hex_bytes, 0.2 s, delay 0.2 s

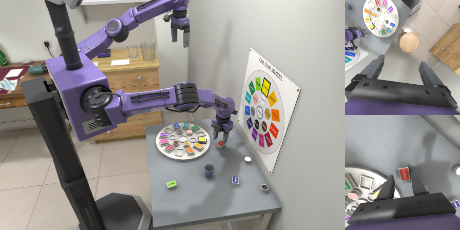R 227 817 906, 0 100 0, 77 0 -64, 44. L 29 396 1186, 0 100 0, -55 0 84, 94. Base. Camera 864, -2 59 81, 100 3 0

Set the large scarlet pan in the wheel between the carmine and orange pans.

80080080080080080087A800800800800800800000800800800
